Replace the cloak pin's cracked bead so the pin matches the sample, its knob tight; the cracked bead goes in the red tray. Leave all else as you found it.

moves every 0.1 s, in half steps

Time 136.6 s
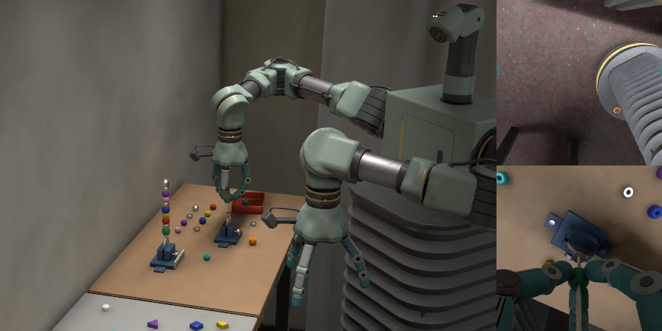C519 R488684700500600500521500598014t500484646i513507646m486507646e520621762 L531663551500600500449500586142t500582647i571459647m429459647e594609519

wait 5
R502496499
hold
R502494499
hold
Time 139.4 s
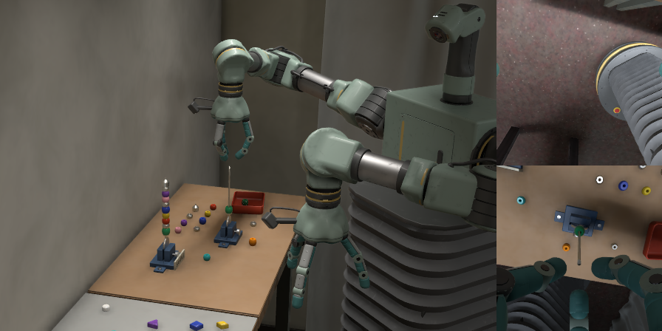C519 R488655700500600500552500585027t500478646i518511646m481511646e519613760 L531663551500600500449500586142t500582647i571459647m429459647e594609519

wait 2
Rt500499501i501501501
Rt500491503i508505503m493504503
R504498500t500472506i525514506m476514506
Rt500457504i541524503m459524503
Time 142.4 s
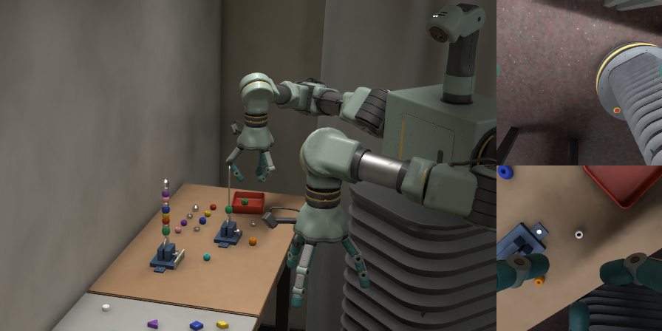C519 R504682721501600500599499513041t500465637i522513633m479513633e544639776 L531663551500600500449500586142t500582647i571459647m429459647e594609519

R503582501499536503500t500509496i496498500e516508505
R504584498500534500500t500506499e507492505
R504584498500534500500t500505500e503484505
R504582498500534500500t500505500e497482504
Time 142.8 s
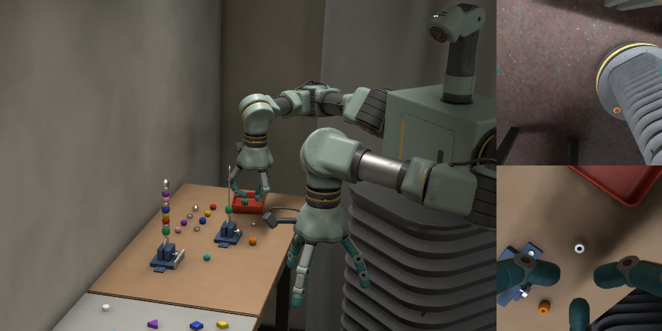C519 R504695721500600500600500494029t500475633i519511633m481511633e547640777 L531663551500600500449500586142t500582647i571459647m429459647e594609519

R504574500500532500500e491478500
R503564501500530500500e488480500
R503542501e486486496
Re492494498
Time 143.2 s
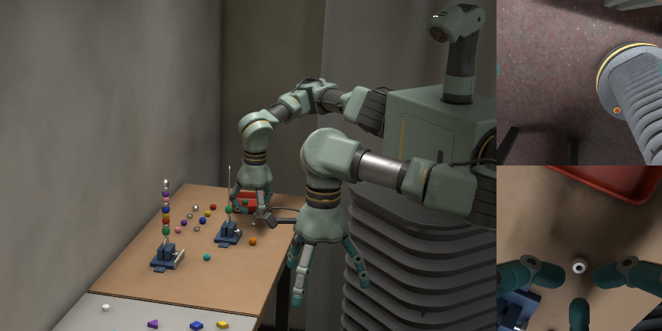C519 R504706721500600500598500478027t500478633i519511633m482511633e545637777 L531663551500600500449500586142t500582647i571459647m429459647e594609519

hold
hold
hold
R502510499e490488499
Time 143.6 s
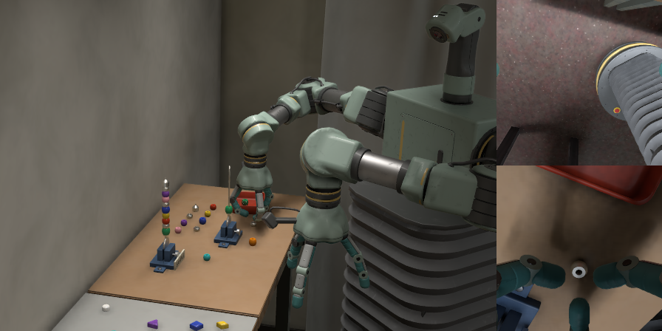C519 R504707721500600500597500476027t500478633i519511633m482511633e545637777 L531663551500600500449500586142t500582647i571459647m429459647e594609519

R502524499e485482497
R502536499e479478495
R502536499e478480494
R502526499e484488495
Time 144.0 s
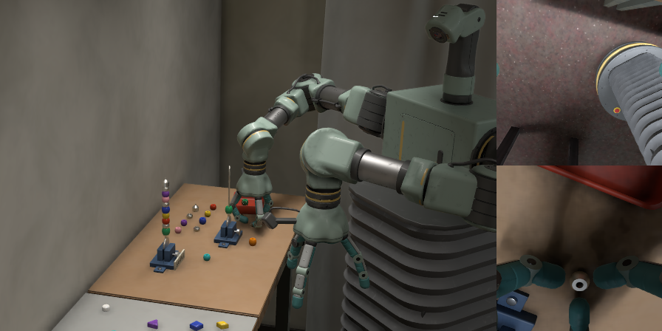C519 R504713721500600500597500477027t500478633i519511633m482511633e543634776 L531663551500600500449500586142t500582647i571459647m429459647e594609519

Re489492497
hold
hold
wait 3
Rt500503500i496498500m504498500
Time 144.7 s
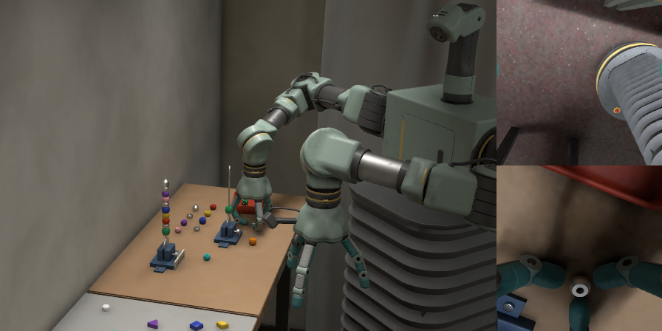C519 R504714721500600500597500477027t500478633i519511633m482511633e542633776 L531663551500600500449500586142t500582647i571459647m429459647e594609519

Rt500504500i496497500m505497500
Rt500504500i496497500
Rt500504500i496497500m505497500
Rt500504500i495498500m505497500
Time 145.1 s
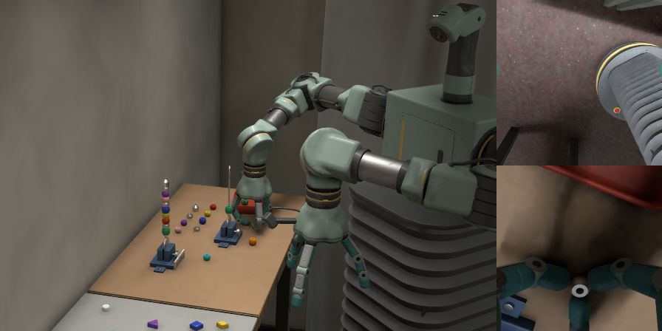C519 R504714721500600500597500477018t500482633i515508633m486508633e542633776 L531663551500600500449500586142t500582647i571459647m429459647e594609519

Rt500504500i495498500
Rt500500499i499500499m501499499
Rt500504496i493496494m507496494
Rt500509493i487493489m514492489
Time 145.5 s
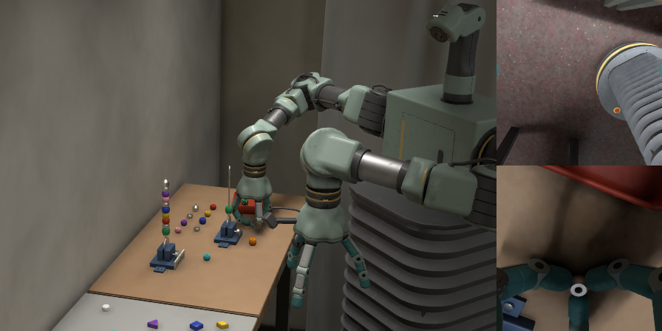C519 R504714721500600500597500477013t500484632i513507633m488507633e542633776 L531663551500600500449500586142t500582647i571459647m429459647e594609519

Rt500513491i483490485m518491485
R504494498i484491488m517491487
R504480500t500511493e497492499
R504458500e505486504
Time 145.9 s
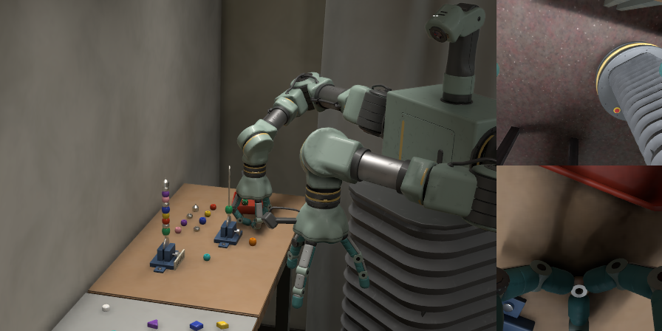C519 R504714720500600500597500477010t500486631i512506631m489506631e542633776 L531663551500600500449500586142t500582647i571459647m429459647e594609519

R503424501
R502396499i483492487
R500374496
R498364492
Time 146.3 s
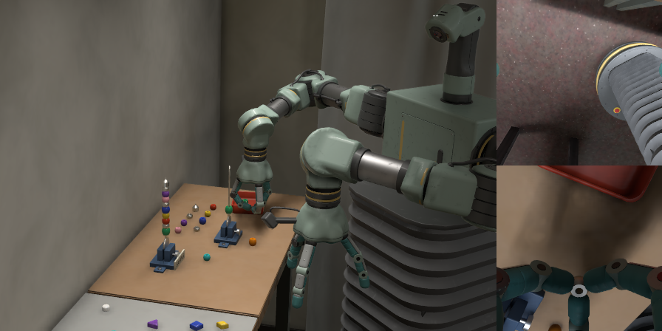C519 R504700721500600500597500476010t500486631i512506632m489506632e545631777 L531663551500600500449500586142t500582647i571459647m429459647e594609519

R495360487500500500500
R489360481
R482362471
R475366463
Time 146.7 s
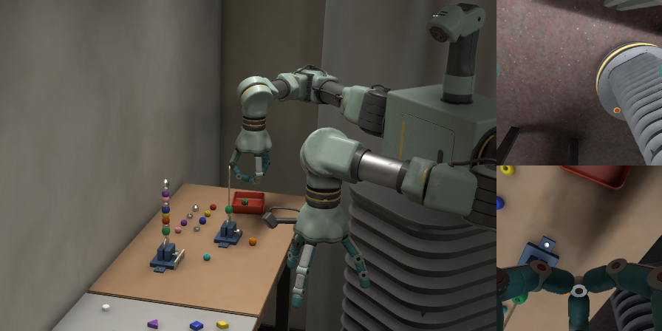C519 R502679718500600500597500476010t500486631i512506632m489506632e542628776 L531663551500600500449500586142t500582647i571459647m429459647e594609519

R466374450
R458384439
R447410424
R441440416
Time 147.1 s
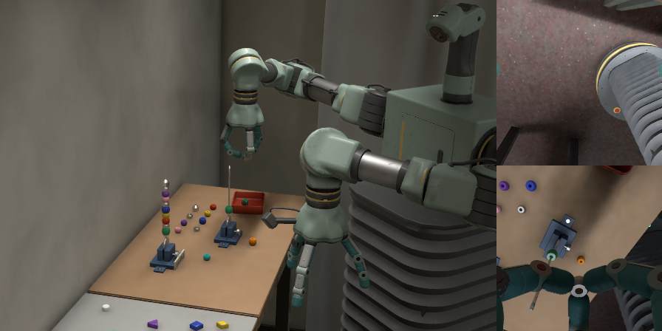C519 R496661710500600500597500476010t500486631i512506632m489506632e529623768 L531663551500600500449500586142t500582647i571459647m429459647e594609519

R448480426
R464510447
R482518471
hold
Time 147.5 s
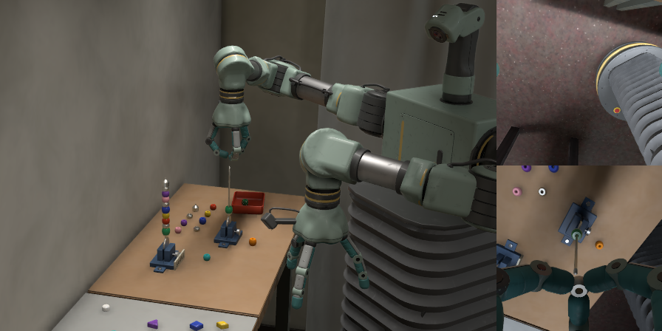C519 R489659700500600500597500477010t500486631i512506632m489506632e519620761 L531664551500600500449500586142t500582647i571459647m429459647e594609519

hold
hold
hold
Ri482493487m516492487
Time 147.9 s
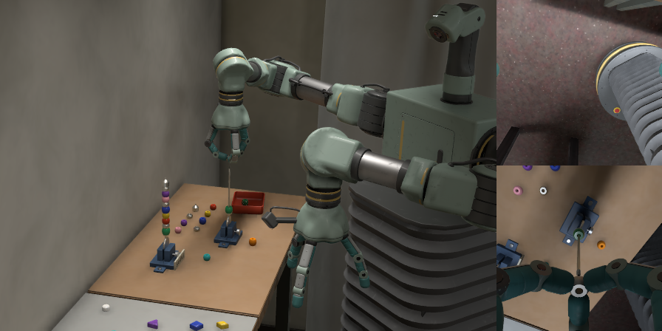C519 R488661700500600500597500476010t500486631i512506632m489506632e518621760 L531663551500600500449500586142t500582647i571459647m429459647e594609519

R504502498
R504510498
R504518498
R504522498
